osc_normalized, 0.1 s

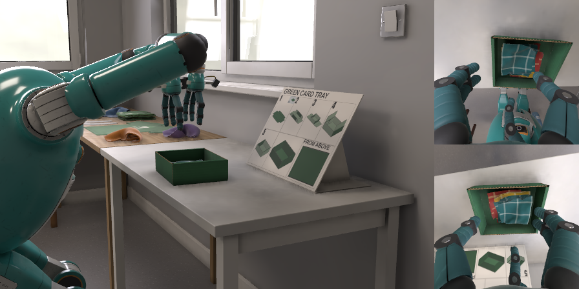R 456 17 170, 7 0 -100, 1 100 0, 92, tips 0 -55 146, 12 54 147, -12 54 147. L 542 85 173, -5 0 -100, -2 -100 0, 92, tips 0 55 146, 12 -54 147, -12 -54 147. Base. Camera 8 -1454 365, 37 92 -17, 93 -37 -1

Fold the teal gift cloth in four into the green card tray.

[-0.013, -0.055, 0.012, -0.001, 0.006, 0.002, -1.00, 0.000, 0.010, 0.001, 0.000, -0.015, 0.001, 0.000, 0.000, 0.000, -0.013, 0.052, 0.011, 0.000, 0.000, 0.000, -1.00, 0.000, -0.008, 0.001, 0.000, 0.000, 0.000, 0.000, 0.000, 0.000, 0.000, 0.000, 0.000]
